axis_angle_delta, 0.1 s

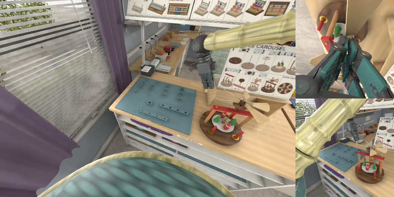R 697 -119 277, -15 -49 -86, 96 -30 0, 4. Camera 125 30 660, 64 26 -72, 38 -93 0

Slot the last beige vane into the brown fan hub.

position: -0.7 -1.9 1.1; rotation: 0.00 0.00 1.00 9.5; gripper: 0.0
